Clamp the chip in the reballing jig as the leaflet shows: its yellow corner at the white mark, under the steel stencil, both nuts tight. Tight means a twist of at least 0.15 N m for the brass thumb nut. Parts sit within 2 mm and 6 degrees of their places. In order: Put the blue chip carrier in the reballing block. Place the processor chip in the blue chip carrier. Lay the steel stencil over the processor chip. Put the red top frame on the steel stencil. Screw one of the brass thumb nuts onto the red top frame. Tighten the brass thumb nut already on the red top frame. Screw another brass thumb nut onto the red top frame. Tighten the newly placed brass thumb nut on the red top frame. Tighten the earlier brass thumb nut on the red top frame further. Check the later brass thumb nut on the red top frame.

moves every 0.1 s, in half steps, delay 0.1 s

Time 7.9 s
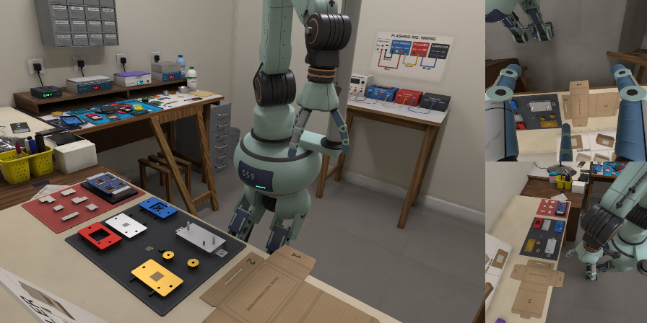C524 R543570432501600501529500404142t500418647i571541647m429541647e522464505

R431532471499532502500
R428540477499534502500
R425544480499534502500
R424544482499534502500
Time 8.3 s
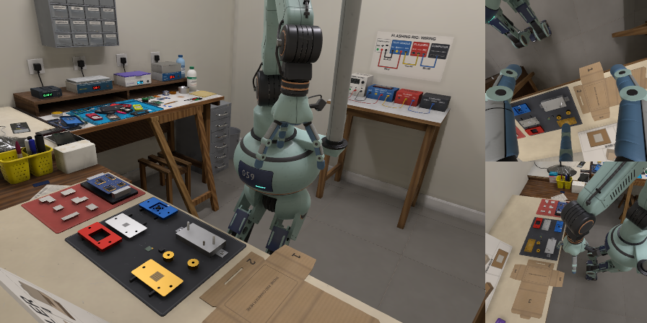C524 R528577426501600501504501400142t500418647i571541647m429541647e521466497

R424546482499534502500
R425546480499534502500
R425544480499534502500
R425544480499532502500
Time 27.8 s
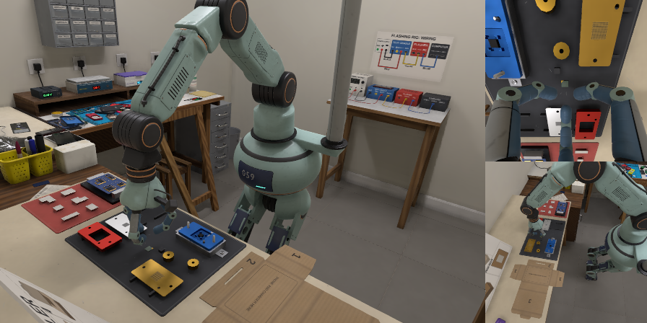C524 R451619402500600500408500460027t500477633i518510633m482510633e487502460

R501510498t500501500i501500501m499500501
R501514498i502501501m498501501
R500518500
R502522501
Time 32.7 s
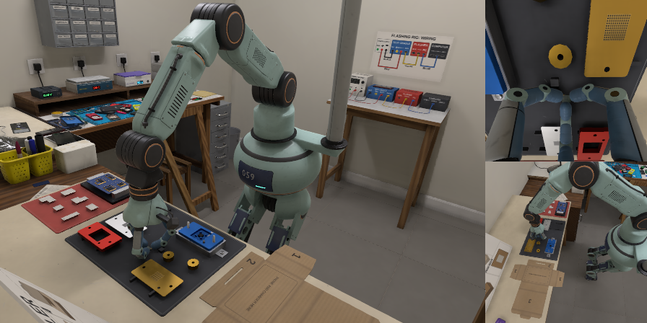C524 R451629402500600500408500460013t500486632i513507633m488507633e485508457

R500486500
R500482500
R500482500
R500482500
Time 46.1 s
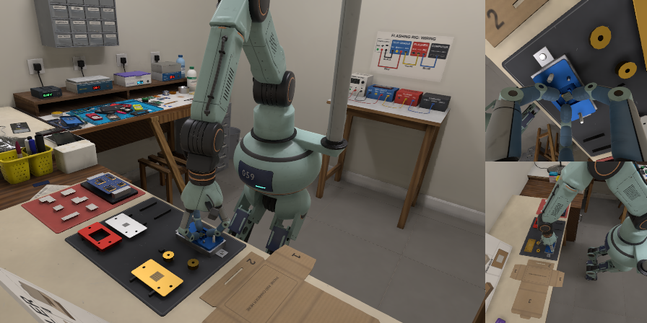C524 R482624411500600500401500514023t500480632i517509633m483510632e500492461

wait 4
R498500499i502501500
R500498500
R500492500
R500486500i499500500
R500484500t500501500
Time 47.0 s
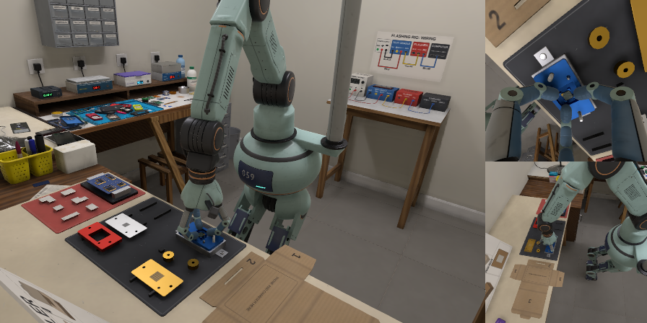C524 R481622411500600500401500514025t500479633i519510633m483510632e500491462

R498480499
R498478499
R500480500
R502486501
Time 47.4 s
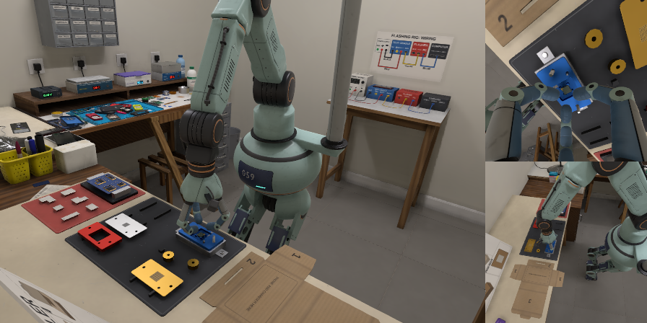C524 R481618411500600500401500514024t500480633i518510633m483510632e501489464

R501490498
R501494498
hold
hold
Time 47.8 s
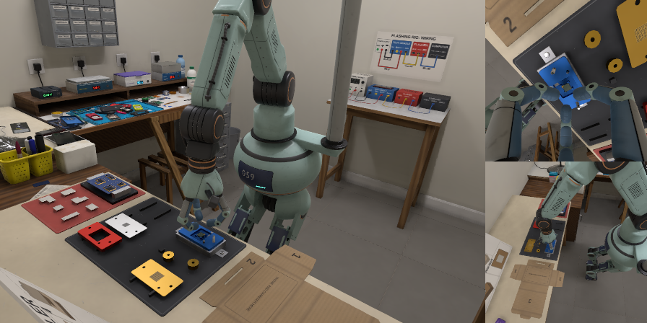C524 R481616411500600500401500514024t500480633i518510633m483510632e501488465

hold
Rt500497502i502501502m498501502
Rt500484511i513508511m486508511
Rt500463516i533519516m467519516
Rt500453512i545526511m454526511
Rt500461503i539523502m461523502
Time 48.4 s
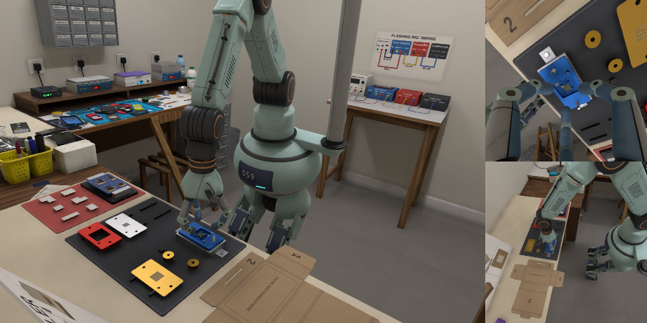C524 R482616411500600500401500514058t500462644i532518644m468518644e501488465

Rt500473497i523513497
hold
hold
hold
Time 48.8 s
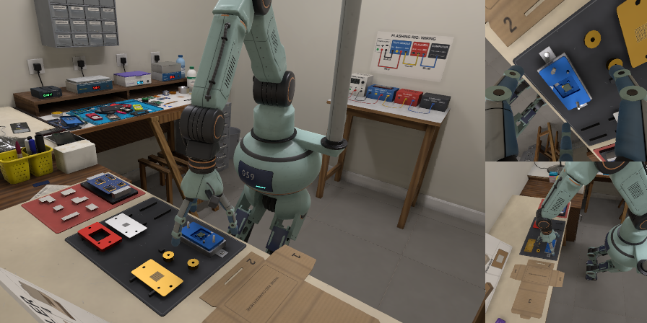C524 R481616411500600500401500514142t500419647i570540647m430540647e501488465

Rm499500500
R497494501500498500500t500513500i490494500m511494500
R493486500500494500500
R482480503500488500500t500511500i490495500m510494500
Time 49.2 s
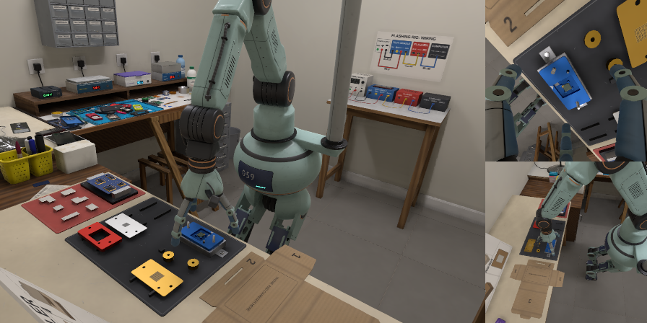C524 R481616411500600500401500513141t500421647i568539647m432539647e501488465

R467480508500484500500t500507500i491495500m509494500
R451484515500480500500t500505500i490495500m510494500
R437490518500478500500t500505500i491494500m510494500
R428496522500478500500t500506500i491494500m510494500
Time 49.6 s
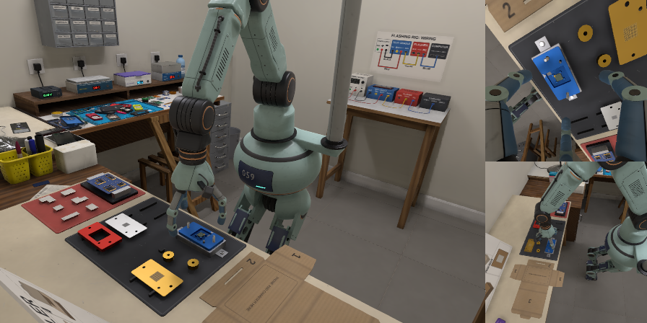C524 R475612413500600499400500502111t500435647i554532647m447531647e499487468

R427498523502478501500t500507500i491494500m510494500
R425498522502476501500t500508500i491495500m504498500
R428502522500478500500t500509500i496498500m504498500
R428508522500480500500t500509500i496498500m503498500
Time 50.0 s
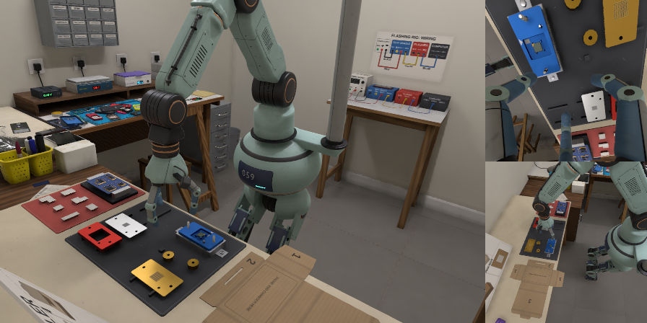C524 R459611418500600500401500484088t500443647i543525647m457525647e492488470

R428512522500482500500t500504500i499500500m501500500
R428514522499482502500i493496499m507496499
R427516519501482503500t500504500i499500500m501499500
R436518517502484501500i495497499m505497499
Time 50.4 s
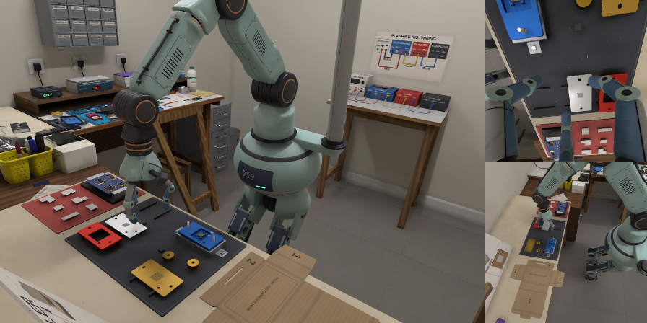C524 R443613422501600500405501470079t500450647i540523647m460523647e484492471

R446524516500488500500t500503500i502501500m498501500
R459526513499492502500
R476524509
R488514504499498502500
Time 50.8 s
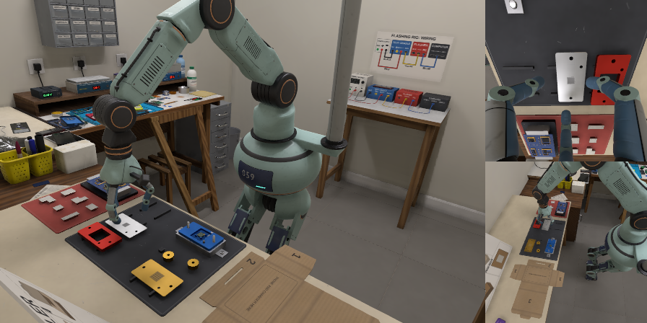C524 R431618426501600500408501461074t500454647i538522646m462522646e477498471

R494506501500498500500
hold
hold
hold
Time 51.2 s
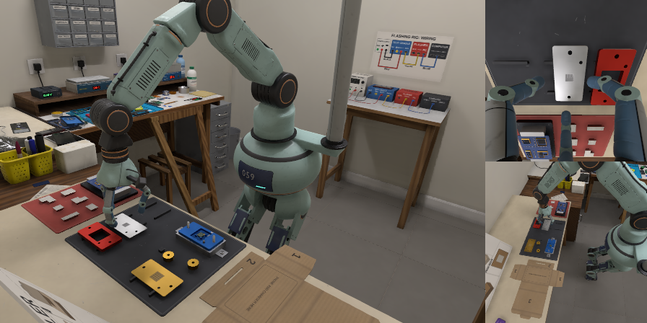C524 R429620426500600500409500459076t500454647i539523647m461523646e476500471

R502506501
R501514503
R499516502
R499514502
R499510502
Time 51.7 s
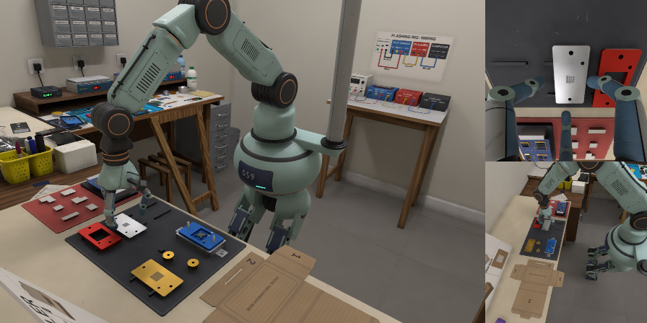C524 R429622427500600500409500460076t500454647i539523647m461523646e475501470

R499506502
R499504502
R501502503
R504500505
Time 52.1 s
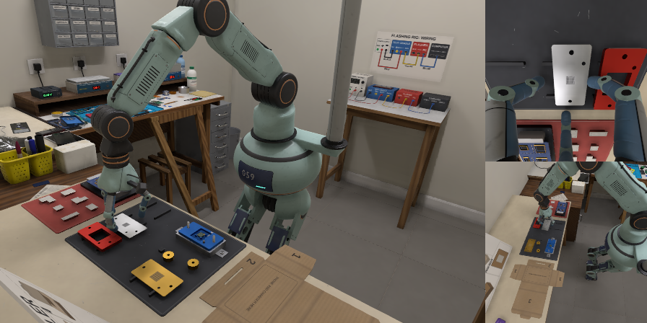C524 R429624427500600500409500460076t500454647i539523647m461523646e475502470

R506500506
R506500509
R506500509
hold
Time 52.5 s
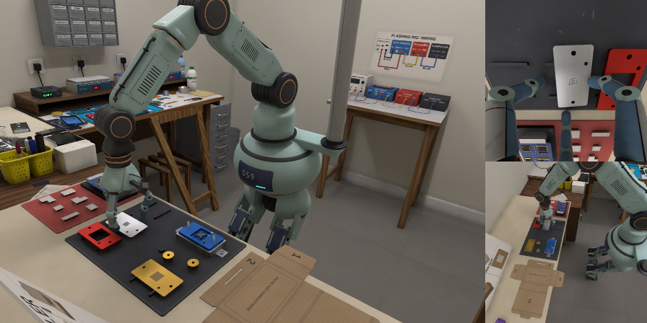C524 R430624428500600500409500460076t500454647i540523647m461523646e475501471

hold
hold
R498500499
R498500496500498500500
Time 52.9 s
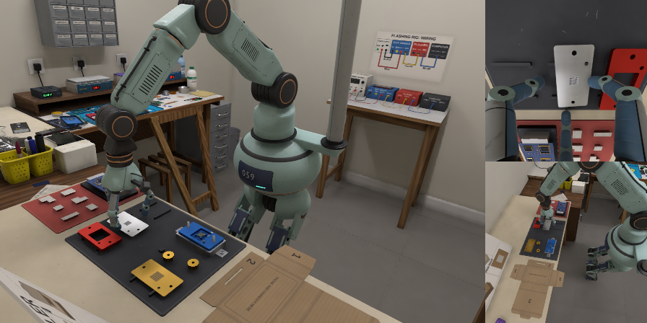C524 R430624429500600500409500460076t500454647i540523647m461523646e475500471

R496502495
R494502494500498500500
R496502495
R498502496500498500500
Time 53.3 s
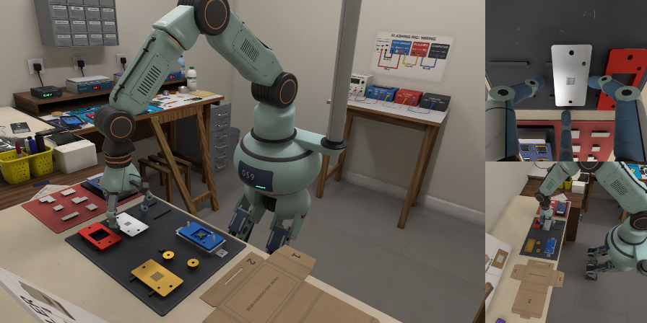C524 R429624428500600500409500458076t500454647i540523647m461523646e475501470

R499506497
R498508499
hold
hold
